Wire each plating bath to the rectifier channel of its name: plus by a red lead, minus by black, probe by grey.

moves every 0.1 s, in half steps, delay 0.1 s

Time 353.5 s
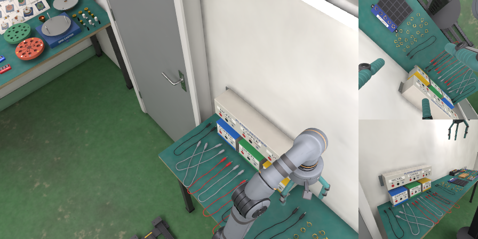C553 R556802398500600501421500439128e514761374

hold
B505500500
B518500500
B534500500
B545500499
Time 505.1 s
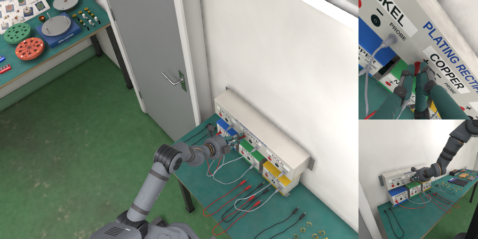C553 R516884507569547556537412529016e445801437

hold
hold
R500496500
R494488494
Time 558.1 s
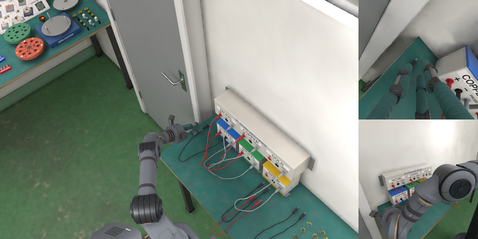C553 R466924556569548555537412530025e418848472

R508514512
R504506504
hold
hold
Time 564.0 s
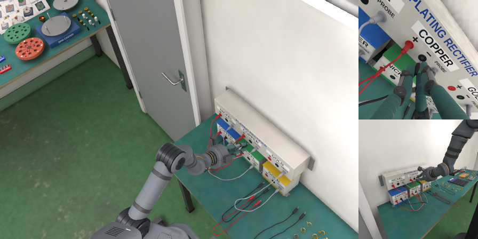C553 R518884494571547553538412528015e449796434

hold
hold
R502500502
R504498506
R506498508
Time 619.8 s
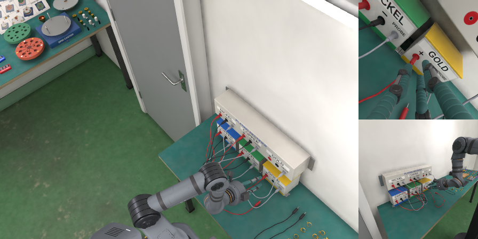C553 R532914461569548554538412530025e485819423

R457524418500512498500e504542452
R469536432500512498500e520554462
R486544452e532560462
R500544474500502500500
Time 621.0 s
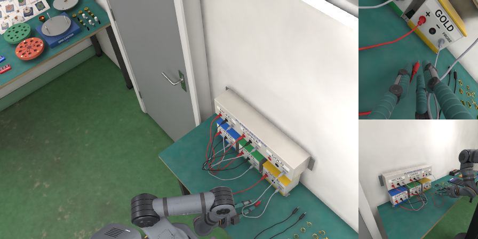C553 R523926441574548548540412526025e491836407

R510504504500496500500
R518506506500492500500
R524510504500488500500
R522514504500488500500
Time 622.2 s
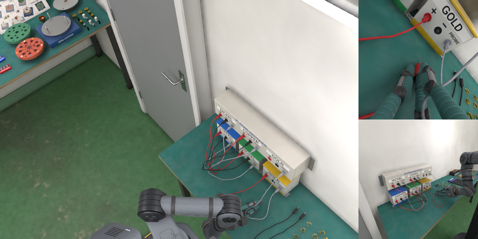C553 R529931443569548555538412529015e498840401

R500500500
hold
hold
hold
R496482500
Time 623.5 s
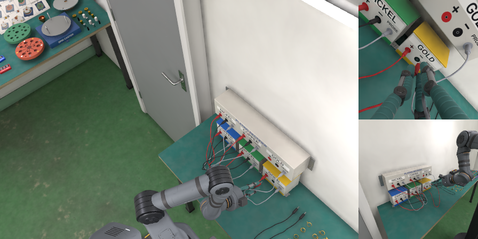C553 R530902455569549553539413529014e490808417

R502500500
R502500498
hold
hold
R500484502
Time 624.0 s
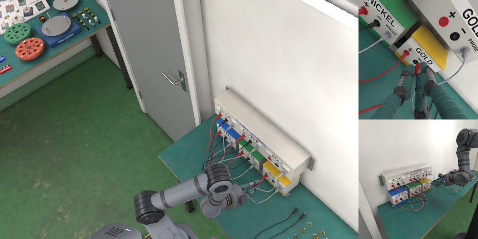C553 R530902455569548554539412529014e490808417

R500468506500500498500
R502454516
R506444526e458440516
R512440538e446438520
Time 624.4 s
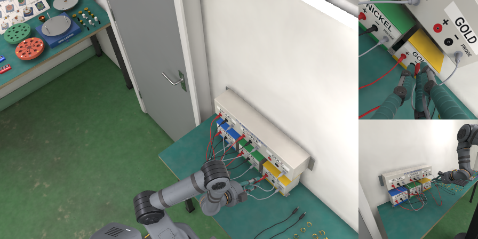C553 R531894457570548554538412529014e484798419

R516444546
R520460544
R524478538
R522490528
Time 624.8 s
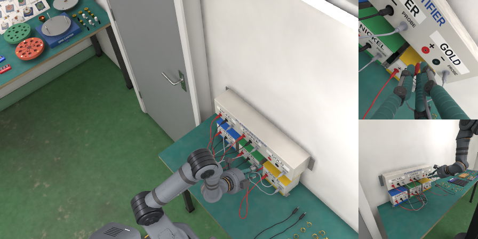C553 R534884466569548554538412529014e477789425

R516498518
R510500508
hold
hold
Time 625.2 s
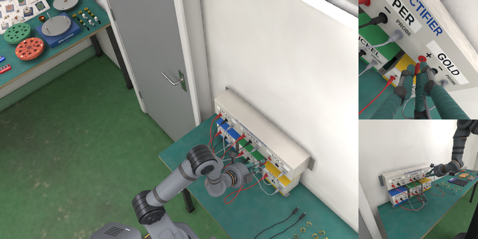C553 R537883470570548554538412529014e478790426

hold
hold
hold
R504500502
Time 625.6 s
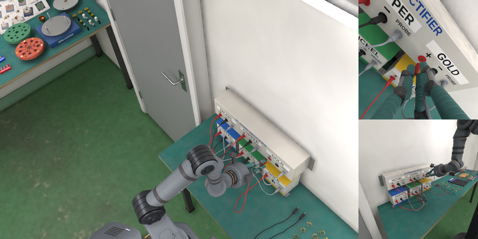C553 R537883470570548554538412529014e478790426

R506500506
R506500506
R506500504
R506500504
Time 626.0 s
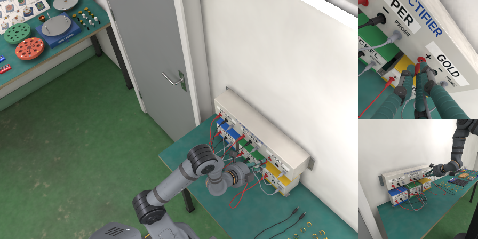C553 R539883471570548554538412529014e478790426

R506500504
R504500504
R504500504
hold
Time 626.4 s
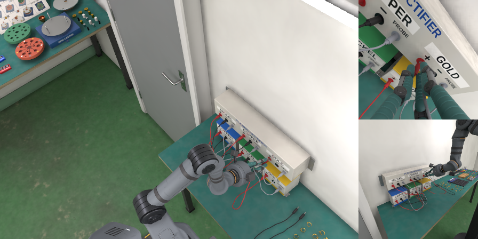C553 R540883471570548554538412529014e478790427

hold
hold
R500500500
hold
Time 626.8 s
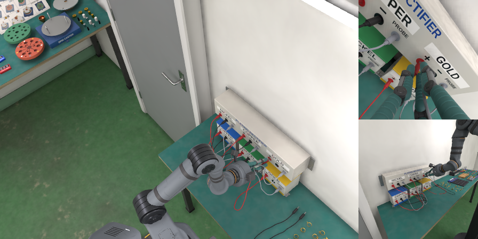C553 R540883472570548554538412529014e478790427

hold
hold
hold
hold
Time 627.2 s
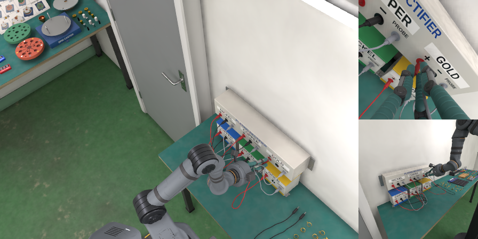C553 R540883472570548554538412529014e478790427

hold
R502500502
R506498506
R510498508502500500500
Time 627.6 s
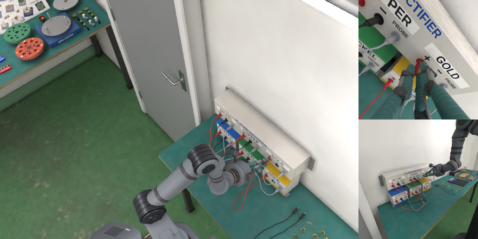C553 R540883472570548554538412529014e478790427

R512498510502500498500
R514496510502498496500
R514496510
R518494514502500496500
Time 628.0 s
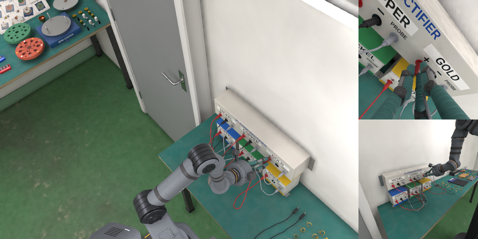C553 R541883472570548554538412529014e479790427

R520494516504500494500
R522496516
R522494516
R526492520504500494500
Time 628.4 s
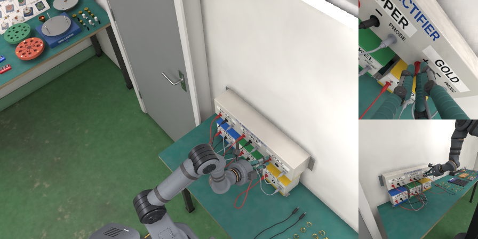C553 R542883473570547554537412528014e480791428

R504504504500500500500
R504504504
hold
hold
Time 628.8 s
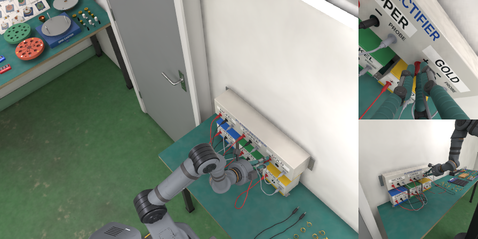C553 R542883473570547554538412528014e479791428

hold
hold
hold
R502502502
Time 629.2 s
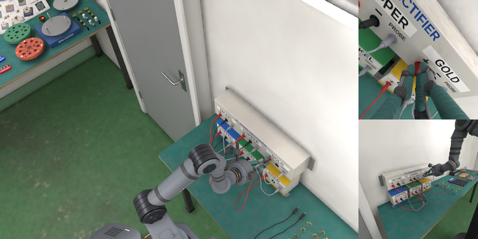C553 R542883473570547554538412528014e479791428

R500502500
hold
hold
R500502500500500500511
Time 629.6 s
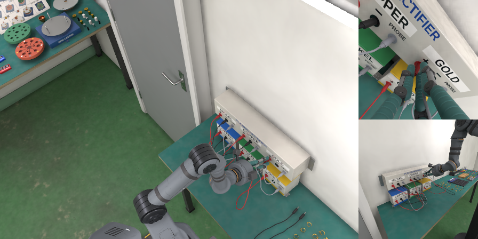C553 R542883473570547554538412528014e479791428

hold
hold
hold
R500500500
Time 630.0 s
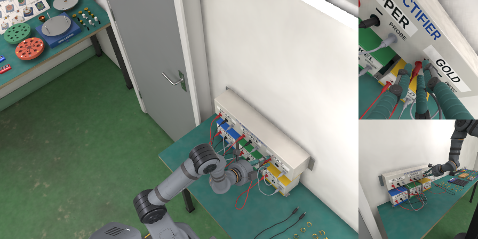C553 R542884473570547554538412528025e479791428

hold
R496494496
R488482490498500502500
R478472484498500502503
R472468478
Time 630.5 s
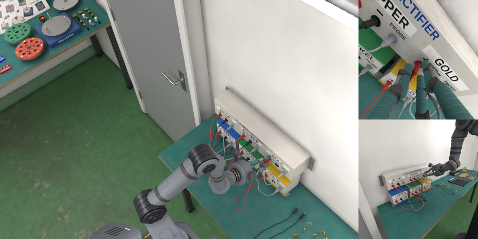C553 R541882472570547554538412528025e478789427

R464472470500500500510
R456482462e466482468
R450492456500500500509e460488462
R446500452e466498462
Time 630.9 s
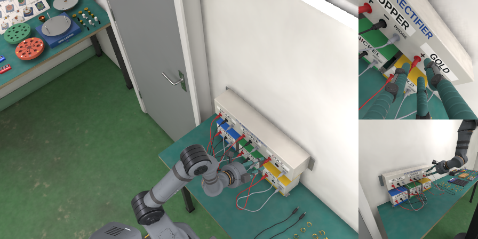C553 R531876464569548554538412529037e469782419

R446508452e472504464
R450514452
R458516458
R468512470
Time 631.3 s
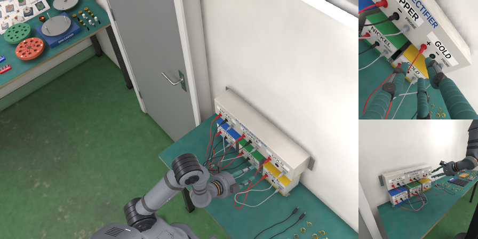C553 R520878454569548554538412529040e465784412

R480508482
Re474504490
Re474504494
Re478502496
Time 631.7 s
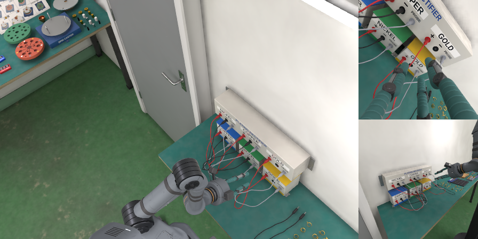C553 R516879450569548554538412529040e465785410

Re480502496
R500500500
hold
R506506496500500500491
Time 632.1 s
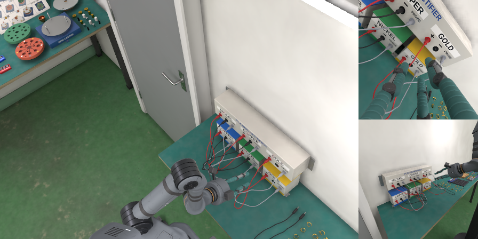C553 R516879450569548554538412529040e464785410

R516514486
R534524482500500500486
R554530482e532530476
R564532479e538534474
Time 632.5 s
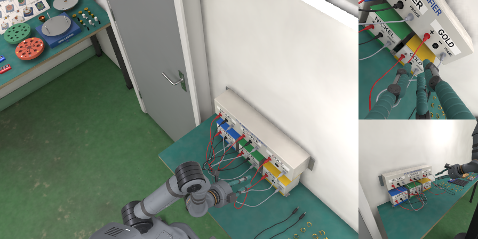C553 R521883448569548554538412529025e470790406

R564534469e562534473
R560538455e576536463
R550544444
R545550442
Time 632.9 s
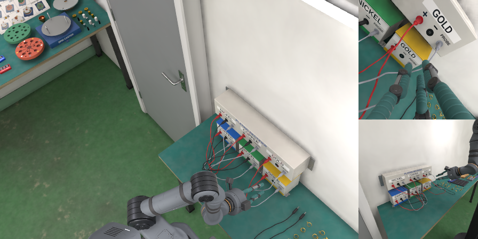C553 R535891440569548554538412529025e484798398

R552556454
R562562469
R568568481498498500500
R568570483498494500500
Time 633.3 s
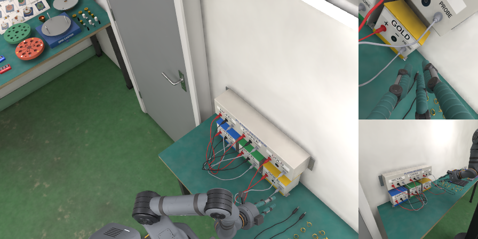C553 R548904431569548554538412529025e493812391

R566568479500490500500
R558564481500490500500
R548560492
R536550504500498500500
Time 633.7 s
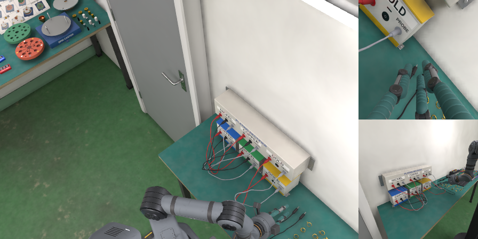C553 R560918427566547559536412531025e500825387

R522536508
R512522506
R504508504e566492491
hold
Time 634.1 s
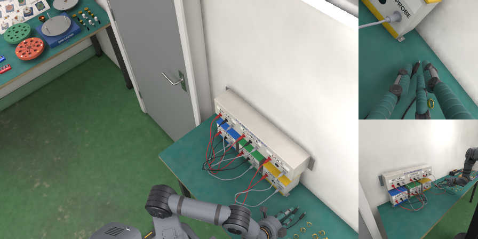C553 R566927428565547560535412531025e504834387

hold
Re564484487
Re566486487
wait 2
R510504506
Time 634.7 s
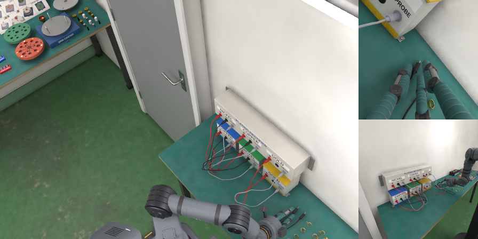C553 R566926428565547559535412532025e504834388

R520508510500498500500
R526512512
R524516510498498500500
R514518506
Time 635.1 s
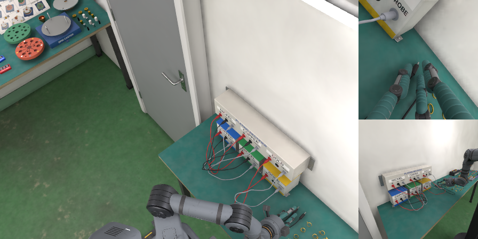C553 R570928431564547560535412532025e507837390

R504516502500500500496
R500512500
R500508500500500500475
R504508500
